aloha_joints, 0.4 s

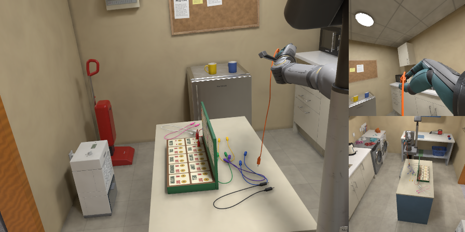R joints 2 12 11 86 67 -37 -17, 661 -14 521, 96 6 -28, 22 -80 56, 2, tips 13 28 104, 13 48 106, 6 38 53. Torso joints 542. Base. Camera -456 418 756, 93 -1 -37, -5 -99 -9
[0.031, 0.210, 0.185, 1.494, 1.166, -0.648, -0.295, 0.03, 0.013, 0.028, 0.104, 0.013, 0.048, 0.106, 0.006, 0.038, 0.053, 0.542, 0.000, 0.000, 0.000]

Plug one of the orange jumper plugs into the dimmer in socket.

[0.090, -0.135, 0.146, 1.754, 1.710, -0.637, -0.561, 0.00, 0.016, 0.045, 0.098, 0.016, 0.033, 0.099, 0.006, 0.038, 0.053, 0.542, 0.000, 0.000, 0.000]
